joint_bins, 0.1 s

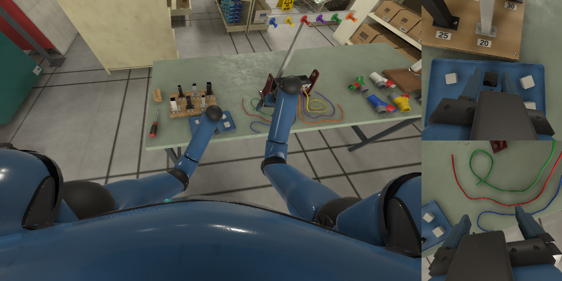R joints 7 28 102 2 -111 -5, 623 -270 119, 34 0 -94, 0 -100 0, 94. L joints -26 19 95 -20 -85 33, 616 38 35, 57 11 -82, 19 -98 0, 44. Torso joints 589. Camera 95 4 697, 48 3 -88, 6 -100 0

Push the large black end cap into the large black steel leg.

128 128 128 128 128 128 255 128 128 128 128 128 128 10 128
